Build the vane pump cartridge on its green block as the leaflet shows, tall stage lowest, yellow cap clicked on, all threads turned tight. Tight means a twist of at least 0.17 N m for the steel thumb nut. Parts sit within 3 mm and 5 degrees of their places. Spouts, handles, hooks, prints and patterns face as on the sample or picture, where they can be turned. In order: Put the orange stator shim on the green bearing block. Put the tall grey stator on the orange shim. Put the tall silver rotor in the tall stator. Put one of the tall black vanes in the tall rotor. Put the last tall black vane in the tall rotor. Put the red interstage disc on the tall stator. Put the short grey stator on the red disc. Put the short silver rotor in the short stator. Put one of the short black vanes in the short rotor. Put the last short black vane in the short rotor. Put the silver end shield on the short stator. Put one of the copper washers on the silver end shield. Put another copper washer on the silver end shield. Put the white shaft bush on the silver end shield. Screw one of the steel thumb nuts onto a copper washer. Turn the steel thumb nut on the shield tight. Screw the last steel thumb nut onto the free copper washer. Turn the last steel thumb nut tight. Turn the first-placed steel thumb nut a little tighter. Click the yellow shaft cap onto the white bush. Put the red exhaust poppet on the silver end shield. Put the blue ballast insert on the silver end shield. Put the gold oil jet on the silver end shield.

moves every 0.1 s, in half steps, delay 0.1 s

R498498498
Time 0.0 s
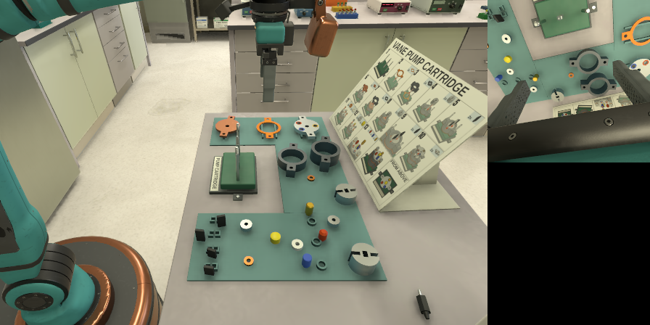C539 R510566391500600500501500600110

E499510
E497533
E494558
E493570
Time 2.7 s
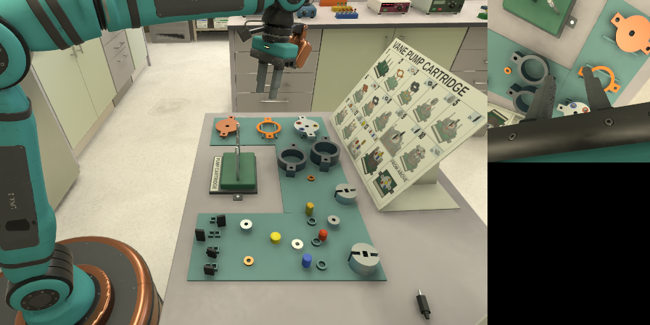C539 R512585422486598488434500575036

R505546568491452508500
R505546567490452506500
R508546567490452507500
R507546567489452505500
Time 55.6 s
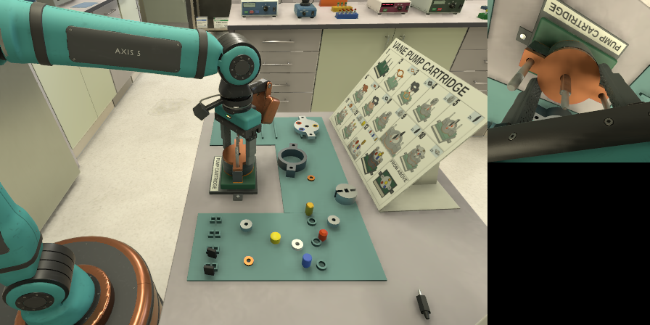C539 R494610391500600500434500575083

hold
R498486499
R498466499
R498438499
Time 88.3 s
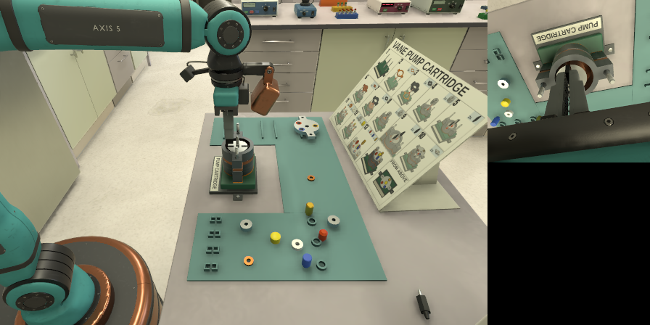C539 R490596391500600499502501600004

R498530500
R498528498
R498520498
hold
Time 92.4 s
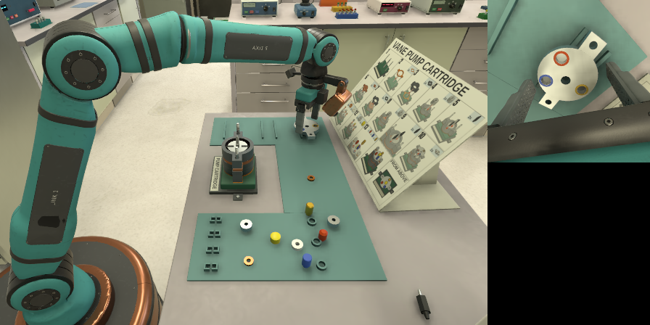C539 R547622443500600500560500580094

hold
hold
R499498498500500500477
hold
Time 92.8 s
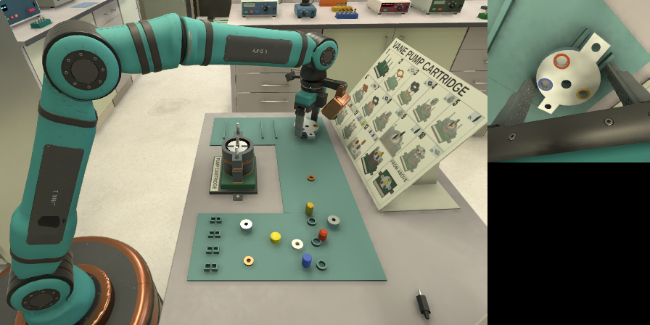C539 R547623443500600500560500580094

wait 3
R497496500500500500492
hold
hold
R498476497
R496456495
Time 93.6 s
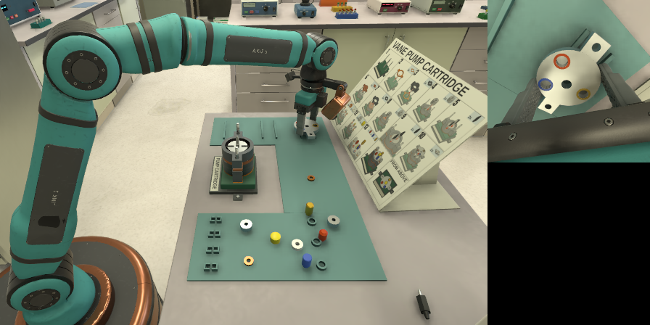C539 R547623443500600499560500580076

R485432484
R467420470
R445418446502502499500
R425424426500504500500
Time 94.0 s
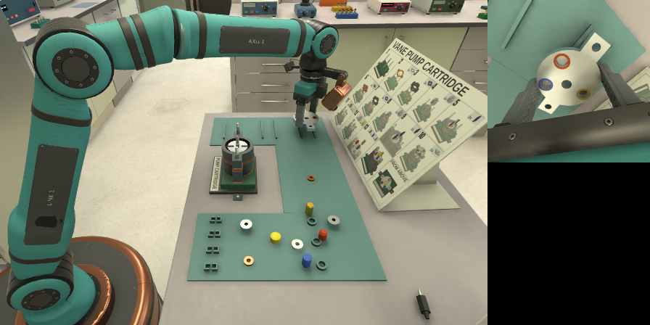C539 R544614440500600500560500580076

R412430413500506500500
R407434408500506500500
R405434407500506500500
R404434408
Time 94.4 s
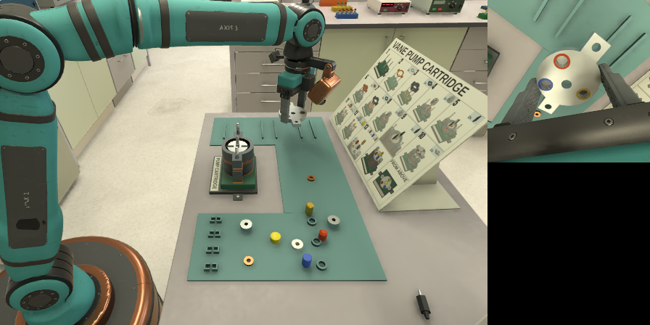C539 R530603427500600500562500578076

R403438406500506500500
R403442403
R401450403498506501500
R399460402498506501500
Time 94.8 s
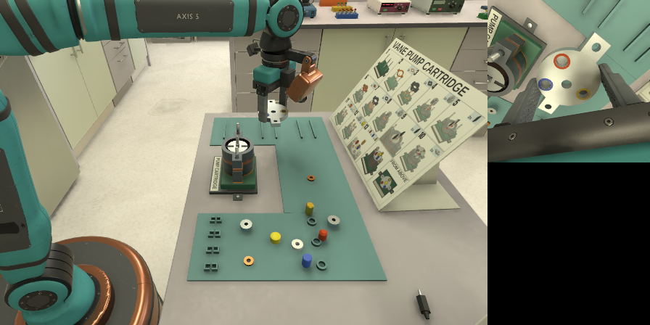C539 R515593412501600500565499576076

R397472401
R402486405500504500500
R422506424500504500500
R448522450
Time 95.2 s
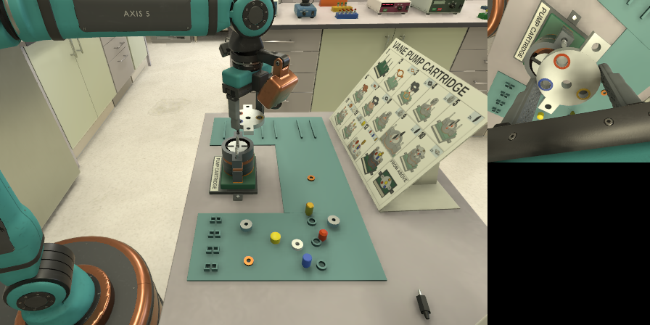C539 R499589396500600500567500574076

R474524475
hold
hold
hold
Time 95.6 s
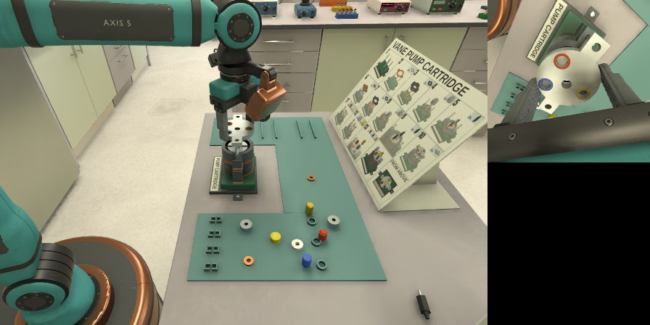C539 R494593391500600500568500574076

hold
R497504500
R497508500
R499514499
R499516499
R499524499
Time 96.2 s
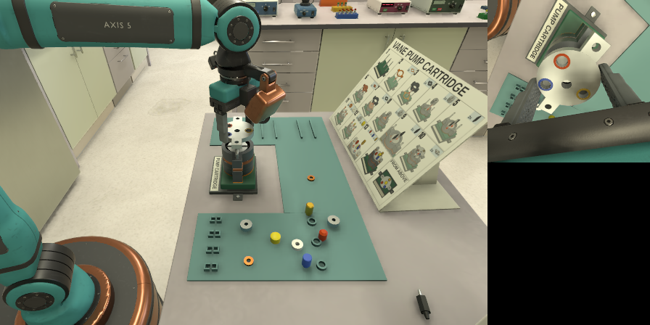C539 R494594392500600500568500574076

R497532500
R497534500
R497528500
R497516497
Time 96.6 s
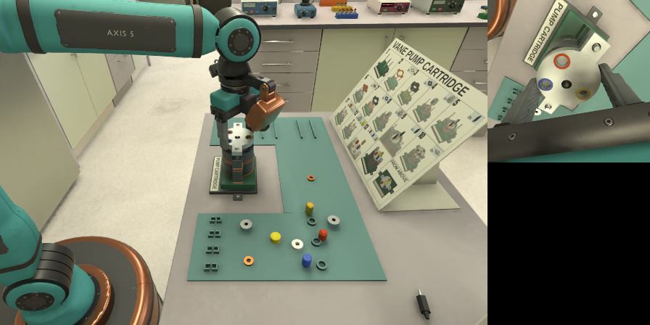C539 R494599392500600500568500574076

R499506499
hold
hold
hold
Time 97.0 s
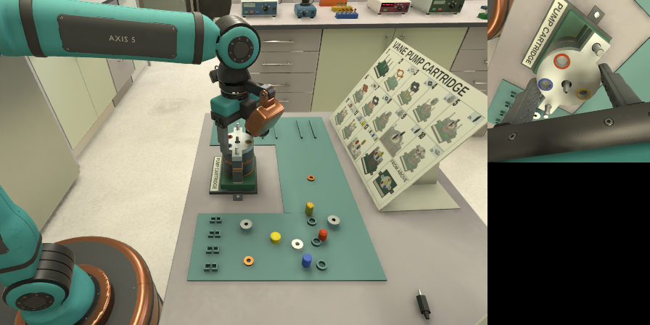C539 R494602391500600500568500574076

R499498499500500500510
R499498499500500500509
hold
hold
R497494500
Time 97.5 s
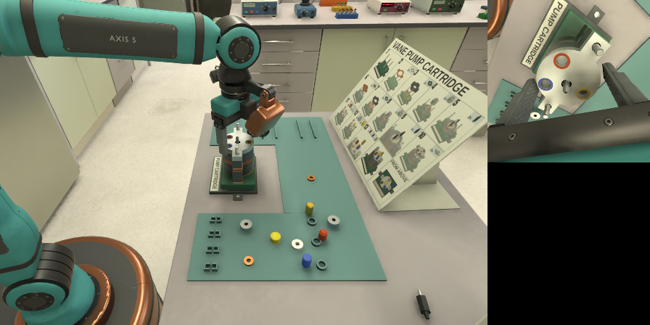C539 R494602391500600500568500574085

R497480500
R497460497
R498436486499498499500
R500424467500496500460
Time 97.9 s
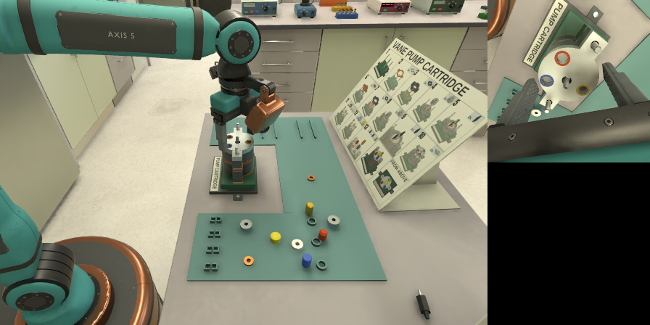C539 R494598391500600500568500574085

R503442435500492500460
R508472401500486500460
R509506380500482500472
R509526372500480500500
